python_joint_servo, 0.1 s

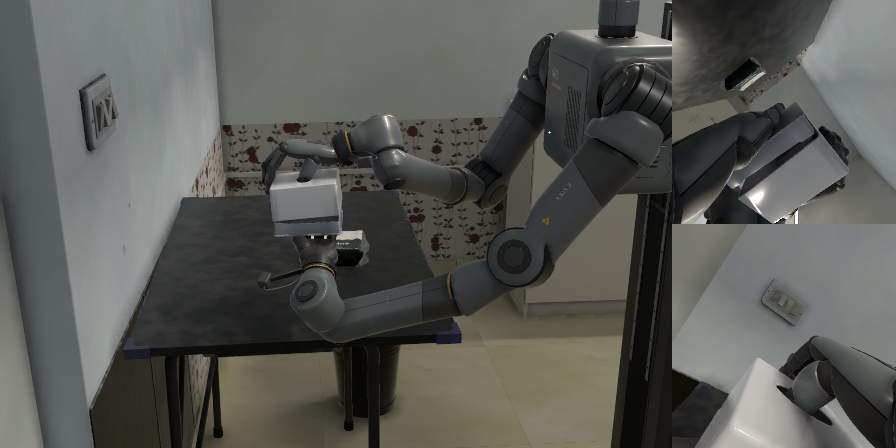R joints 23 12 -36 104 -31 -64 59, 650 -49 246, 60 3 -80, 80 -12 59, 2, tips 17 37 121, 24 54 123, 6 55 122, -14 57 120. L joints 33 9 -28 43 -36 85 -113, 586 -22 230, 0 -48 88, 10 88 47, 25, tips 58 -103 74, 33 -140 100, 6 -150 106, -22 -144 97. Torso joints 645. Camera 575 1397 691, -2 -94 -34, -100 3 -2
right.servo_j([0.404, 0.211, -0.628, 1.811, -0.548, -1.118, 1.032])
right.gripper.move(0.002)
right.move_thumb(0.017, 0.037, 0.121)
right.move_index(0.024, 0.054, 0.123)
right.move_middle(0.006, 0.055, 0.122)
right.move_ring(-0.014, 0.057, 0.120)
left.servo_j([0.569, 0.156, -0.482, 0.745, -0.623, 1.477, -1.978])
left.gripper.move(0.025)
left.move_thumb(0.058, -0.103, 0.074)
left.move_index(0.033, -0.140, 0.100)
left.move_middle(0.006, -0.150, 0.106)
left.move_ring(-0.022, -0.144, 0.097)
torso.move(0.645)

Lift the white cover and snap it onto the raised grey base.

right.servo_j([0.399, 0.206, -0.639, 1.810, -0.572, -1.114, 1.044])
right.gripper.move(0.000)
right.move_thumb(0.018, 0.045, 0.119)
right.move_index(0.023, 0.042, 0.118)
right.move_middle(0.006, 0.052, 0.121)
right.move_ring(-0.014, 0.054, 0.118)
left.move_thumb(0.057, -0.104, 0.075)
left.move_index(0.034, -0.142, 0.097)
left.move_middle(0.006, -0.153, 0.101)
